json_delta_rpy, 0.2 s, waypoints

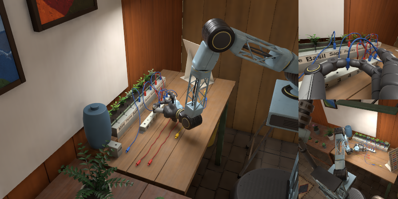R 767 136 890, 88 -46 -10, -46 -89 0, 5, tips 0 -16 156, 30 94 176, 0 12 159, -30 96 176. Base. Camera 168 1403 1750, 40 -76 -51, -90 -44 -3

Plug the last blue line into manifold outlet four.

{"arm": {"position": {"x": 19.7, "y": -11.5, "z": -13.8}, "rotation": {"roll": -1.1, "pitch": -2.0, "yaw": 1.3}, "grip": 0.00, "thumb": {"thumb_x": 0.0, "thumb_y": 11.4, "thumb_z": -6.4}, "index": {"index_x": 0.0, "index_y": -0.1, "index_z": 0.0}, "middle": {"middle_x": 0.0, "middle_y": -18.6, "middle_z": -11.4}, "ring": {"ring_x": 0.0, "ring_y": -0.3, "ring_z": 0.1}}, "base": {"forward": 0.1, "left": 0.0, "turn_left": 0.0}}
